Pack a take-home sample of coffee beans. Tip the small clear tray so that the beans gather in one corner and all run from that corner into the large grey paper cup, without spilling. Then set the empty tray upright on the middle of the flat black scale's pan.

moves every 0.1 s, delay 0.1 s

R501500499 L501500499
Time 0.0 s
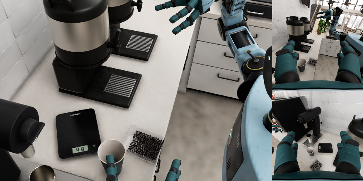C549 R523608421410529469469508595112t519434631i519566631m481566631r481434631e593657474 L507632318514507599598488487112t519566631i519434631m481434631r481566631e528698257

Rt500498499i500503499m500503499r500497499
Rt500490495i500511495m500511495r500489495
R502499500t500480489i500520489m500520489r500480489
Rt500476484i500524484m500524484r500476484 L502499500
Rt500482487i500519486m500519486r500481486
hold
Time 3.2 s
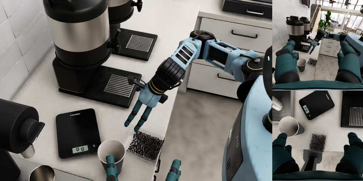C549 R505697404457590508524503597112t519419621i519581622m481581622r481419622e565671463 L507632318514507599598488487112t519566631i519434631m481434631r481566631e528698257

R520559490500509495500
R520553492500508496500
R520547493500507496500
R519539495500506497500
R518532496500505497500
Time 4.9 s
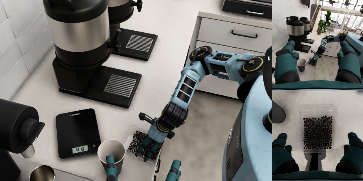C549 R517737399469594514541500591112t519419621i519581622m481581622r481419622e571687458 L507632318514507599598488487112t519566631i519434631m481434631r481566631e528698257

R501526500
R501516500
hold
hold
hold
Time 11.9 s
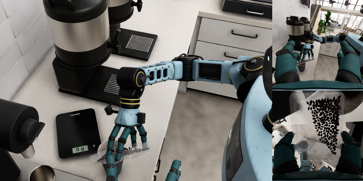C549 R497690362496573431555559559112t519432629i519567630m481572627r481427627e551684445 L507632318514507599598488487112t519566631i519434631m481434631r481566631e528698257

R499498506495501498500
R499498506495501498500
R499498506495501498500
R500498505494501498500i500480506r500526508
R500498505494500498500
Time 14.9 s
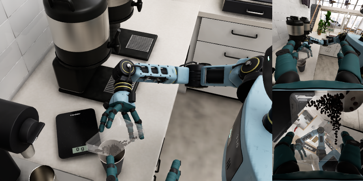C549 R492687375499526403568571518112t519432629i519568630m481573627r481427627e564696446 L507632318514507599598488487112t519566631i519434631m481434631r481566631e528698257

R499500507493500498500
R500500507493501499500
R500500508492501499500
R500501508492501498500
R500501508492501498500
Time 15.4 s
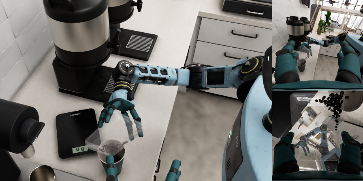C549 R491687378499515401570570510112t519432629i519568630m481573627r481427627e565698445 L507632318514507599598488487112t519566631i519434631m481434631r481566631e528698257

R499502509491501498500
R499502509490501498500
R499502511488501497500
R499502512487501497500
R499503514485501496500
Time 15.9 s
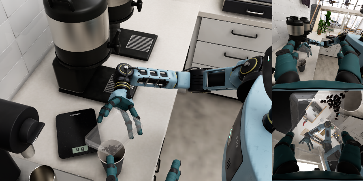C549 R491687382498502400573568500112t519432629i519568630m481573627r481427627e567700443 L507632318514507599598488487112t519566631i519434631m481434631r481566631e528698257

R499504515484502496500
R499505515483502496500
R499506515482502496500
R499506515482502496500
R499507515481502496500
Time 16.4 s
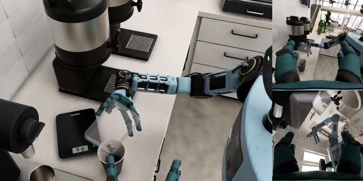C549 R489688388495482402576563485112t519432629i519568630m481573627r481427627e569704440 L507632318514507599598488487112t519566631i519434631m481434631r481566631e528698257

R499507514482502497500
R500507513482501497500
R500506511484501497500
R500506509487501497500
R501504505491501498500
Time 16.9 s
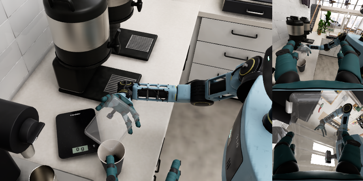C549 R488691395491455411579551466112t519432629i519568630m481573627r481427627e569708434 L507632318514507599598488487112t519566631i519434631m481434631r481566631e528698257

hold
hold
hold
R499493500504501501500
R496487499509501502500i500481505m500475508r500527508
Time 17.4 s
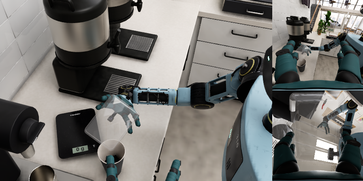C549 R488692396490448415580547462112t519432629i519568630m481573627r481427627e569709432 L507632318514507599598488487112t519566631i519434631m481434631r481566631e528698257

R492481499516503503500
R491480498520503504500
R489482497522504504500
R489486495523504503500
R489490495524504503500e490483515
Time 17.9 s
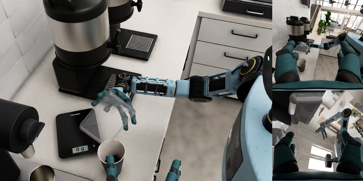C549 R485686395489467406576557471112t519433629i519568630m481573627r481428627e567704438 L507632318514507599598488487112t519566631i519434631m481434631r481566631e528698257

R489494495525503503500
R488498495525502504500
R487501496525502503500
R487504497525501503500
R488507498525500503500
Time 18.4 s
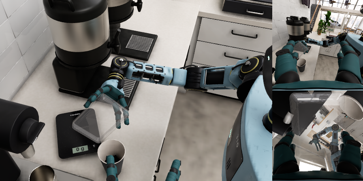C549 R479685392486501401573568490112t519433629i519568630m481573627r481428627e563697444 L507632318514507599598488487112t519566631i519434631m481434631r481566631e528698257

R488511500525499503500
R488513501525499503500
R488515502524498504500
R489516503524497504500
R490518505524495504500
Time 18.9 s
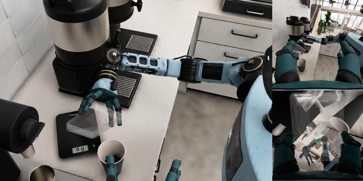C549 R473691392486535407569570517112t519433629i519568630m481573627r481428627e556688446 L507632318514507599598488487112t519566631i519434631m481434631r481566631e528698257

R490519507524494504500
R491520509524493505500
R491520509524492506500
R492521510523491506500
R493521512523491506500
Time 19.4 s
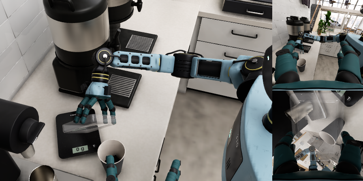C549 R468700395491564424562564546112t519433629i519568630m481573627r481428627e549679445 L507632318514507599598488487112t519566631i519434631m481434631r481566631e528698257

R494521513522490507500
R494521514521489508500
R494521514521488508500
R494520514520488509500
R494520515520488509500
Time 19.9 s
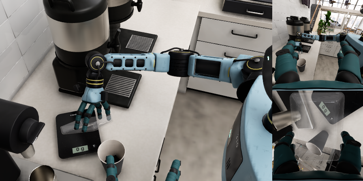C549 R465710401494584446547550573112t519433629i519568630m481573627r481428627e544674442 L507632318514507599598488487112t519566631i519434631m481434631r481566631e528698257

R493519515519487510500
R493518516518486511500
R493518515517486511500
R493517515517486512500
R492517515516486512500
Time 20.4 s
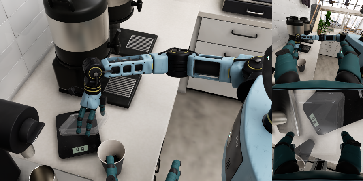C549 R461719407489594469524533591112t519433629i519568630m481573627r481428627e543673440 L507632318514507599598488487112t519566631i519434631m481434631r481566631e528698257

R491517515516485513500
R491516514515485514500
R491516513514485514500
R490517513513485514500
R489520514511486513500
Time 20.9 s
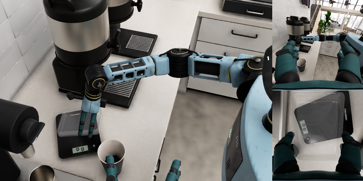C549 R457726414476596487499513599112t519433629i519568630m481573627r481428627e544674442 L507632318514507599598488487112t519566631i519434631m481434631r481566631e528698257

R488523515509488512500
R489525515506492509500
R492527513
R495524510
R498519507
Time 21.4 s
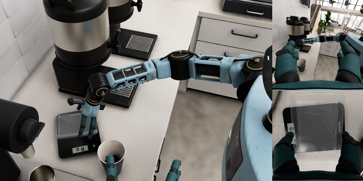C549 R451736420464593494482500598112t519433629i519568630m481573627r481428627e546677442 L507632318514507599598488487112t519566631i519434631m481434631r481566631e528698257

R500513504
R501509502
hold
hold
hold
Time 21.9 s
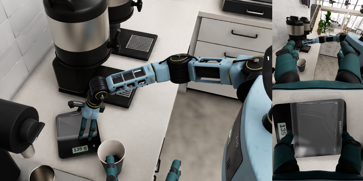C549 R450742421463593493482500598112t519433629i519568630m481573627r481427627e545679440 L507632318514507599598488487112t519566631i519434631m481434631r481566631e528698257

hold
Rt500506502i500491503m500487505r500513505
Rt500499500i500501500m500499500r500501500
Rt500498500i500502499m500502499r500498499
Rt500496499i500504498m500504498r500496498
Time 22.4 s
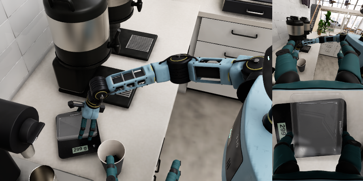C549 R450742421463593493482500598112t519432629i519569630m481574627r481426627e545679440 L507632318514507599598488487112t519566631i519434631m481434631r481566631e528698257

Rt500488492i500510493m500510493r500490493
Rt500488492i500511493m500511492r500488492
Rt500493495i500507495m500506495r500493495
Rt500499499m500498501r500501500
R502496500m500496503r500505504
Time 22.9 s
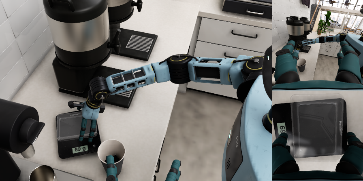C549 R450742421463593494482500598112t519420622i519578624m481584620r481416620e545679440 L507632318514507599598488487112t519566631i519434631m481434631r481566631e528698257

R502489501r500505503
R503481501
R505473501
R508465501m500499500
R511458502499501499500
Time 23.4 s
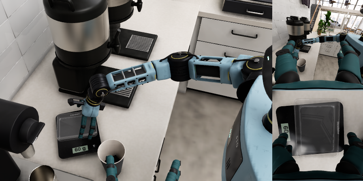C549 R451737422463593494482500598112t519420622i519580622m481580623r481421623e546677442 L507632318514507599598488487112t519566631i519434631m481434631r481566631e528698257

R515454502e507488516
R518453503
R517456503500500500500
R515463503
R511474502
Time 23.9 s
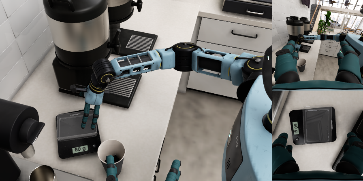C549 R456719422463593494483500599112t519420622i519580622m481579623r481421623e550672450 L507632318514507599598488487112t519566631i519434631m481434631r481566631e528698257

hold
hold
R502499500
hold
hold
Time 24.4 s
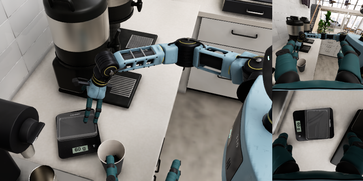C549 R458713423463593494483500599112t519420622i519580622m481579623r481421623e551670452 L507632318514507599598488487112t519566631i519434631m481434631r481566631e528698257

hold
hold
hold
hold
hold
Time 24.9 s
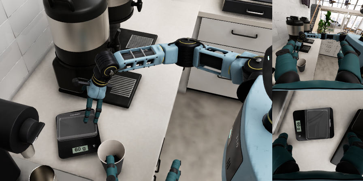C549 R459713423463593494483500599112t519420622i519580622m481579623r481421623e551670452 L507632318514507599598488487112t519566631i519434631m481434631r481566631e528698257

hold
hold
hold
hold
hold
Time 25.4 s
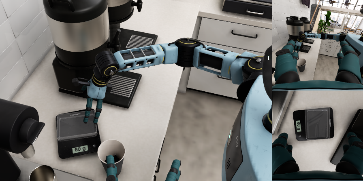C549 R459713423463593494483500599112t519420622i519580622m481579623r481421623e551670452 L507632318514507599598488487112t519566631i519434631m481434631r481566631e528698257

done
